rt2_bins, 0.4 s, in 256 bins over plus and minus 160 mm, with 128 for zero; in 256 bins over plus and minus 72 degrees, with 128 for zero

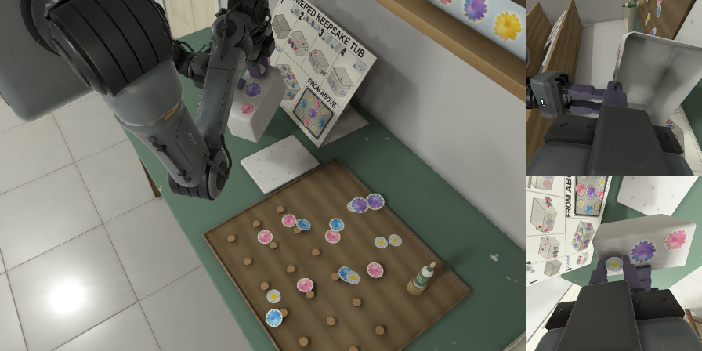R 439 -17 256, 23 14 -96, -90 -35 -27, 31. L 385 -2 220, 35 -94 -5, 25 14 -96, 2. Base. Camera -89 -654 923, 38 45 -81, 76 -66 -1

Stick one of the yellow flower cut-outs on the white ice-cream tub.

0 129 129 122 128 128 128 98 128 128 128 128 128 128 254 128 128 128
